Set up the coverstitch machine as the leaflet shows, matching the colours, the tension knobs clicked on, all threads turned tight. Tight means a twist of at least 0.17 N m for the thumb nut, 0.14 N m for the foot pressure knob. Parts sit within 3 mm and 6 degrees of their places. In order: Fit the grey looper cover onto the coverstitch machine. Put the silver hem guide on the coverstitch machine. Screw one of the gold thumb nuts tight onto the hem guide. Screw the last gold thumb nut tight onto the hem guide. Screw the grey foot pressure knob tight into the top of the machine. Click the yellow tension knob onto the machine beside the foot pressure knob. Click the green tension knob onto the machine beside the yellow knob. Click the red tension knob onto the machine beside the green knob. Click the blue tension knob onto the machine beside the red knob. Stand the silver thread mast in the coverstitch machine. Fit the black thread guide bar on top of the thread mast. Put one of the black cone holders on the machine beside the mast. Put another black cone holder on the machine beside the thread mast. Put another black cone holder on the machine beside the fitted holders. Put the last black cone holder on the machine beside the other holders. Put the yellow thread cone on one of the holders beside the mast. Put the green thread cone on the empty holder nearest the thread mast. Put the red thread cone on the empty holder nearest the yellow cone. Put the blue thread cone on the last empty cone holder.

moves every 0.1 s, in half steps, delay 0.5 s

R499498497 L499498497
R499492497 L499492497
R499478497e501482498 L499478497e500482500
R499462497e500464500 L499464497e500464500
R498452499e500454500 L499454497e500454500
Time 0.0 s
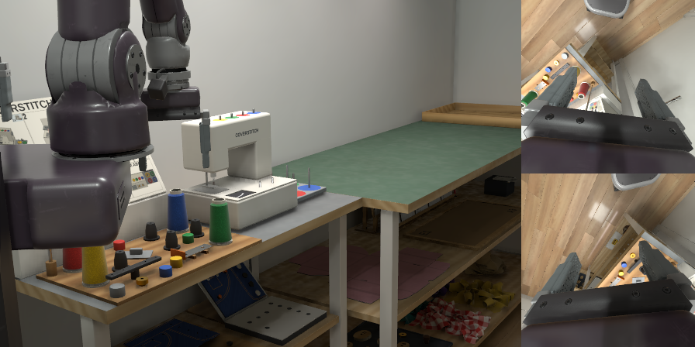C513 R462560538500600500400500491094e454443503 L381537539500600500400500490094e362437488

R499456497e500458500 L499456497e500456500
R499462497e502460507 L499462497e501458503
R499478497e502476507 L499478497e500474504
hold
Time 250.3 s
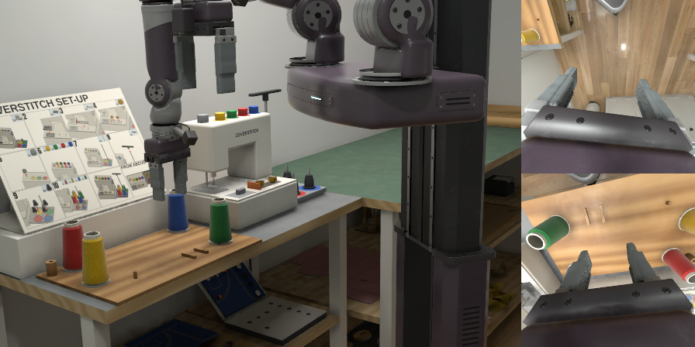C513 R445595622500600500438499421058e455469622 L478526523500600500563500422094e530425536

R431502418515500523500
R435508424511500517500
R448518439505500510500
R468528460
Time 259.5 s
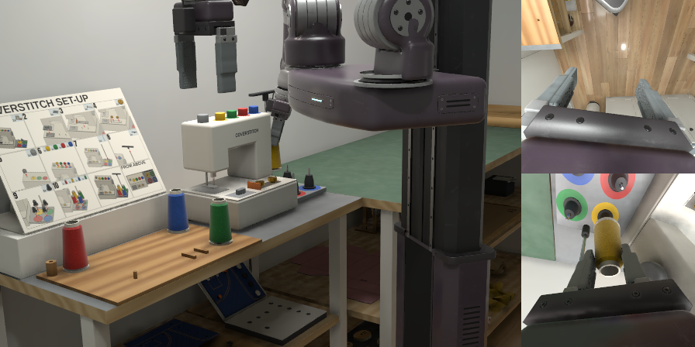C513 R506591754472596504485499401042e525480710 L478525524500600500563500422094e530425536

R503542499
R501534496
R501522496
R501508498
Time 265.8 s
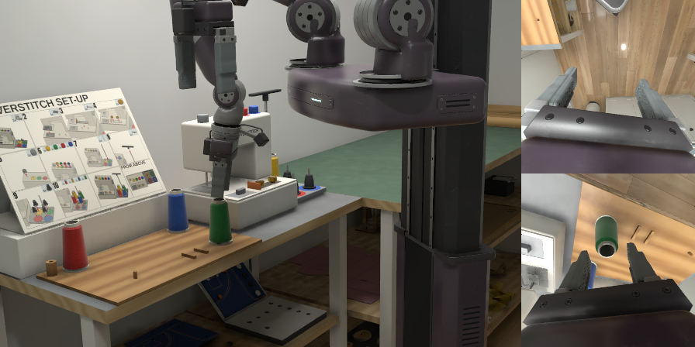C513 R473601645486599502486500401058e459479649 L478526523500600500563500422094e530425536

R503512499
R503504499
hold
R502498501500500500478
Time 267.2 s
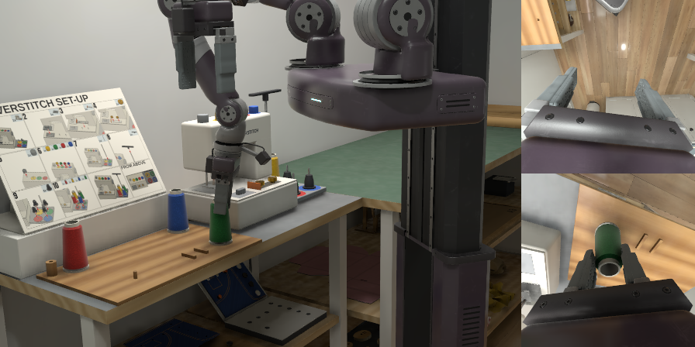C513 R473610645486599502486500401041e457489650 L478526523500600500563500422094e530425536

Re518494498
Re532488495
Re539486494
Re554482487 Le501500498
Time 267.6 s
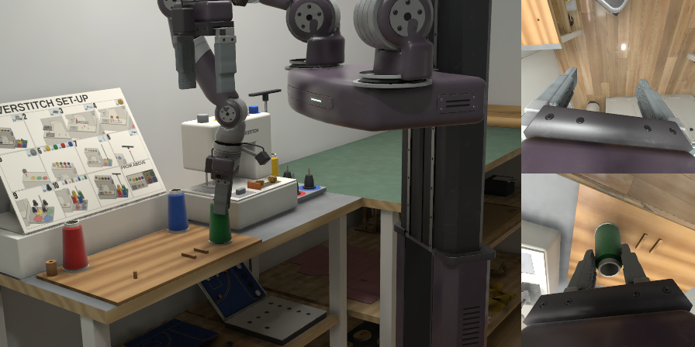C513 R473610645486599502486500401041e457489650 L478526523500600500563500422094e530425536

R503500499e573478483 Le499500502
Re565484487 Le499500502
Re549488491
Re549490491
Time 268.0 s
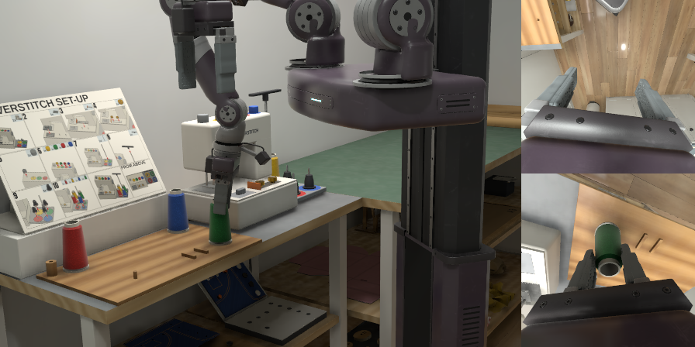C513 R473610645486599502486500401041e458488650 L478526523500600500563500422094e530425536

Re553492490
R501494503e572486485 Le499500502
R502478505e584470483
R506454511500502500500e550454498 Le496498499
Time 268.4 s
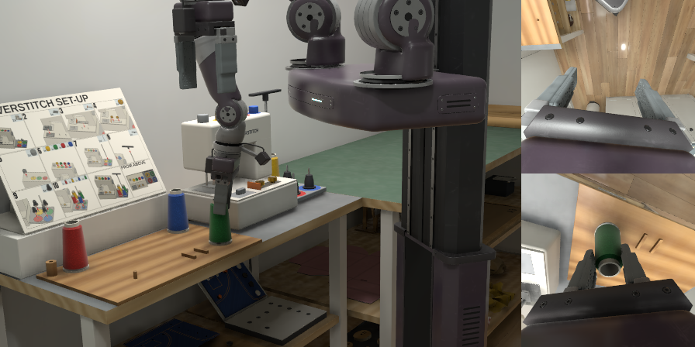C513 R473610645486599501486499401041e470485647 L478526523500600500563500422094e530425536

R511436528500504494500
R512426546501506487500
R522420560498510482500
R535424569496512481500
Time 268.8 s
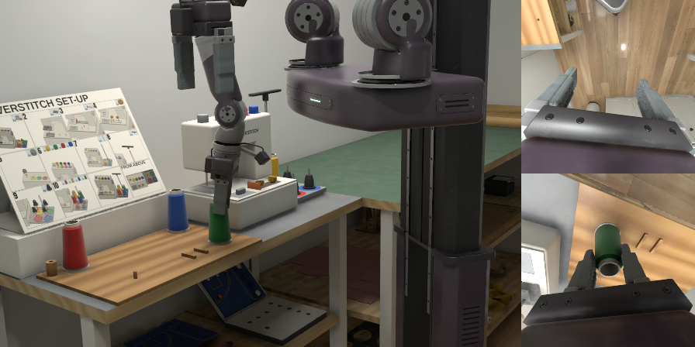C513 R473608646486599501486499401041e480482645 L477526523500600500563500422094e530424536

R546438580499512487500
R552452588500514494500
R553468595503514497500
R554478600503512497500
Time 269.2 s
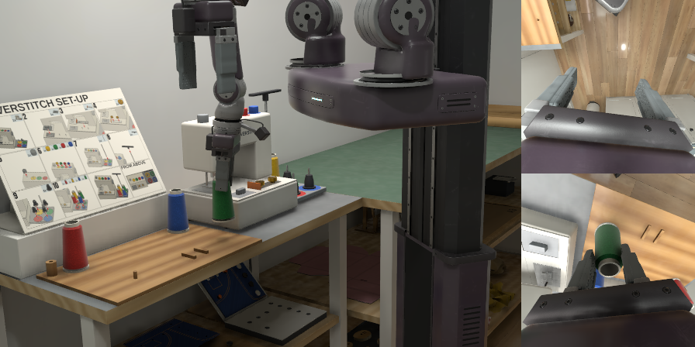C513 R477591656494600501480500402041e486467651 L478526523500600500563500422094e530424536

R554482600503512497500
R553486602503514497500
R555492603503514497500
R555494603503512499500
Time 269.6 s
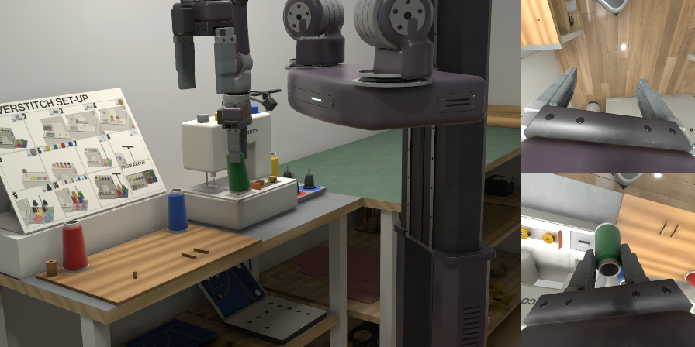C513 R486583672498600501472500404041e494457666 L478526523500600500563500422094e530424536

R554496604503512499500
R554500604501512498500
R554502604501514498500
R550502603500514500500
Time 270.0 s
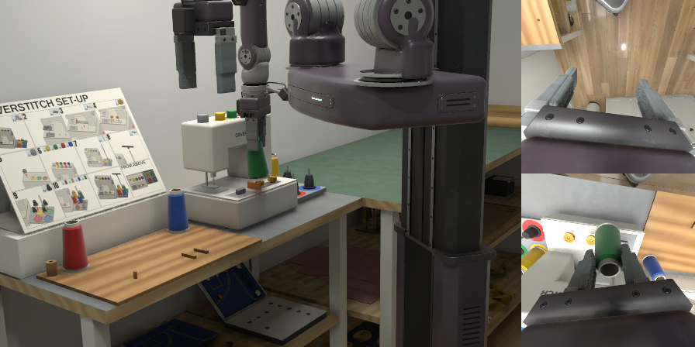C513 R497581693500600502463502407041e503455682 L478526523500600500563500422094e530424536

R550504603500512500500
R547506602502512501500
R543506606502514505500
R536506608505512510500
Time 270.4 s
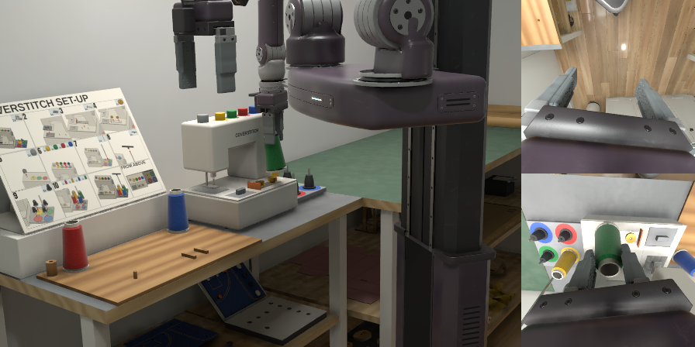C513 R510582717501600501454502411041e513457696 L478525524500600500563500422094e530424536

R526508611508512514500
R515510611509512514500
R498516604508512512500
R484524592508510507500
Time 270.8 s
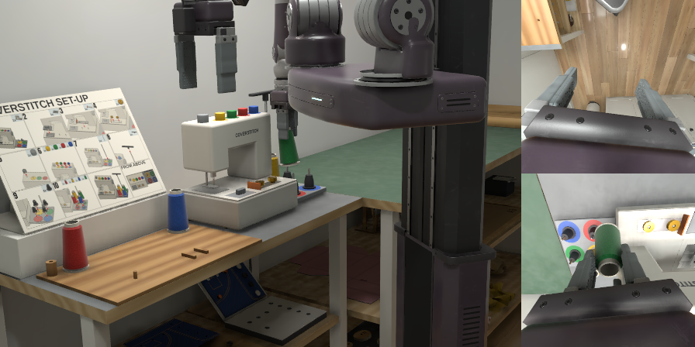C513 R519583739498600501446500416041e522464703 L478525523500600500563500422094e530424536

R479528567
R482526540
R492514516502502501500
hold
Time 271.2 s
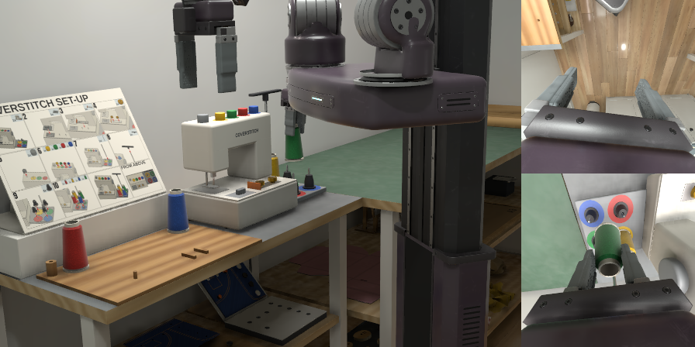C513 R521585759490599505440498420041e528477709 L478525524500600500563500422094e530424536

hold
hold
hold
hold
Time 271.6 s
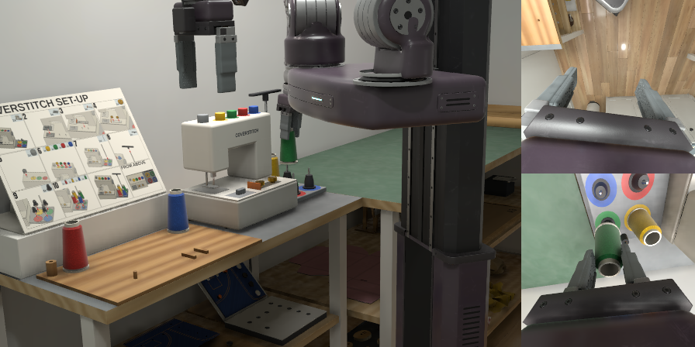C513 R518590769489599507438499421041e527488712 L478525524500600500563500422094e530424536

R497500497
hold
hold
R501498498
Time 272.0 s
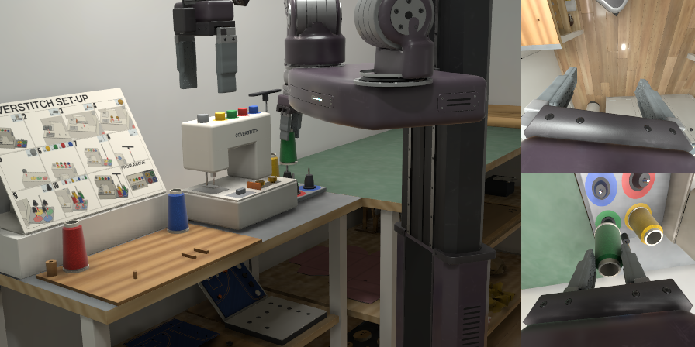C513 R518590769488599508438499422041e527488712 L478525524500600500563500422094e530424536

R499508497
R498522495
R498534495
R499542497
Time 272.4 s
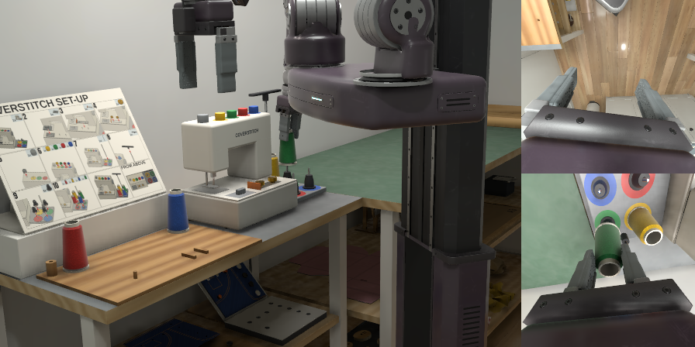C513 R518590769488599508438499422041e527488712 L478525524500600500563500422094e530424536

R501546498502500501500
R501544498
R501534498
R499522497
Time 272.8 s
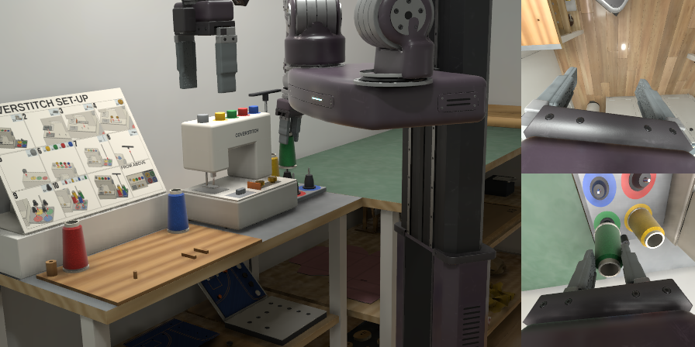C513 R517595769488599507438499422041e526492713 L478525524500600500563500422094e530424536

R499510497
hold
hold
hold
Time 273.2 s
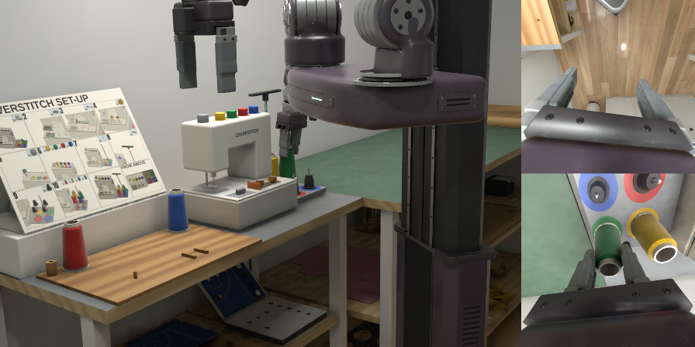C513 R517604769488599508438499422041e526501713 L478525524500600500563500422094e530424536

R501500498500500500512
hold
hold
hold
hold
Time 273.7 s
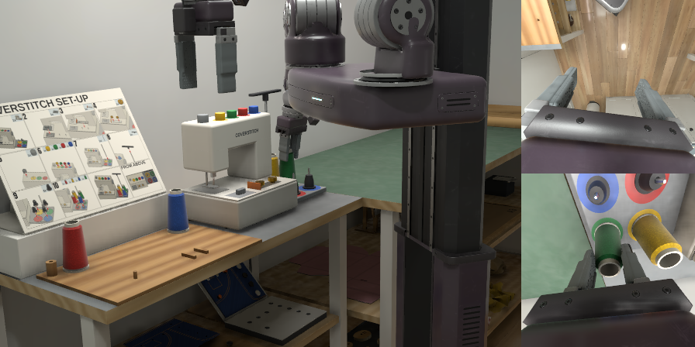C513 R517606769488599508438499422041e526502713 L478525523500600500563500422094e530424536

hold
hold
hold
R501496498
hold
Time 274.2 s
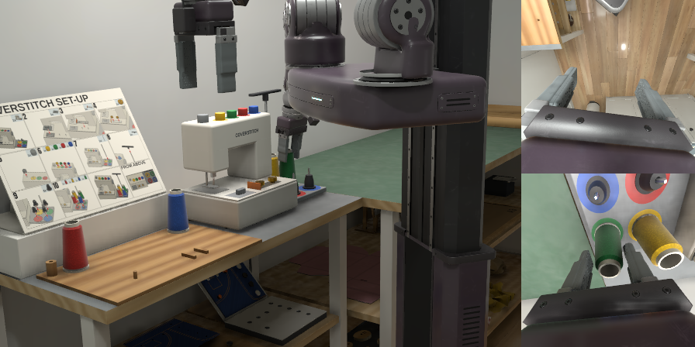C513 R517606769488599508438499422053e526502713 L478525524500600500563500422094e530424536

R501496496
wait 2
R501474498
R501450498
R504444491
R507450477500500500505
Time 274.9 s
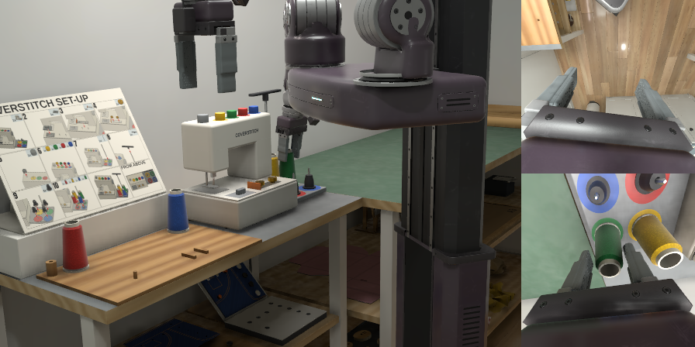C513 R517606769488599508438499422053e526502713 L478525524500600500563500422094e530424536

R509460450
R510468424498500499500
R510478401496500499500
R511488388495498496500
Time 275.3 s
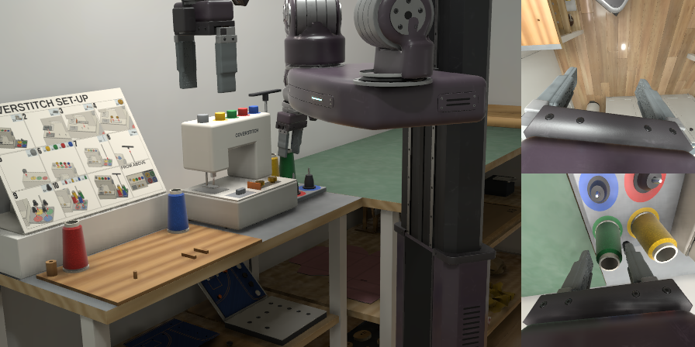C513 R517600769488599509438499422053e527494713 L478525524500600500563500422094e530424536

R508494383495498492500
R502498383492500488500
R492500381490500488500
R478500384489500489500
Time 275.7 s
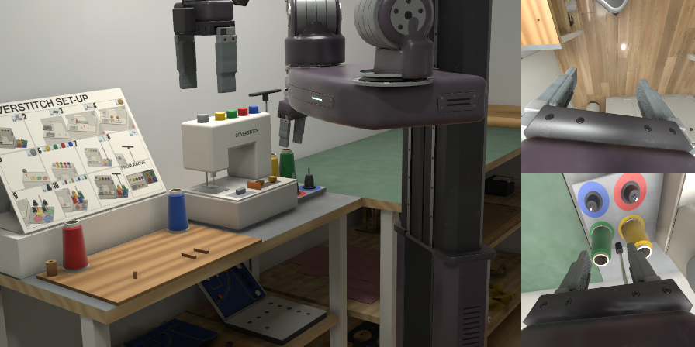C513 R519592757488599509438500422058e527478709 L478525524500600500563500422094e530424536

R460500392492500493500
R447502398493500495500e437486491 Le500502500
R437500403e428492487
R433500408e420496480 Le500500500
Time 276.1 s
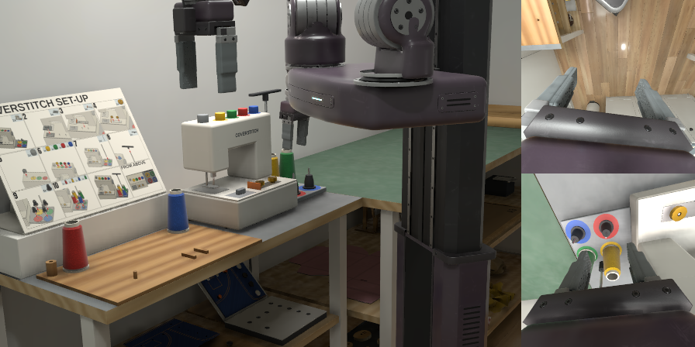C513 R520591733495600505438501422058e524468704 L478525523500600500563500422094e530424536

R430500409
R430500409
R431500407
R430500409
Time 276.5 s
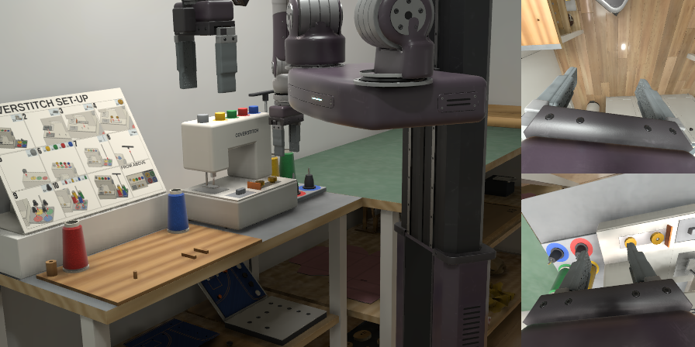C513 R512591711500600500438500422058e512465701 L478525523500600500563500422094e530424536

R430502409
R429502411
R427500412
R425500417499498502500
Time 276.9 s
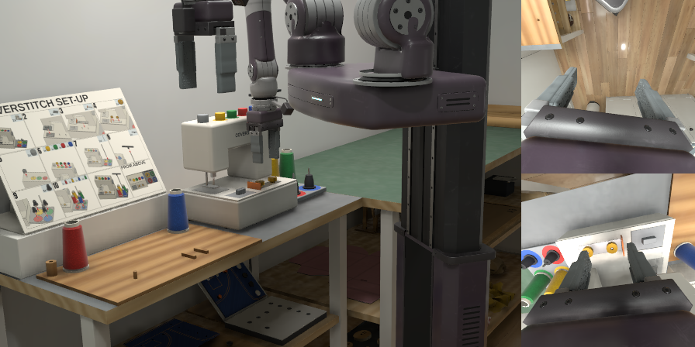C513 R495592690501600500438500422058e493465693 L478525524500600500563500422094e530424536

R421500422
R417500427
R413500430
R413502430
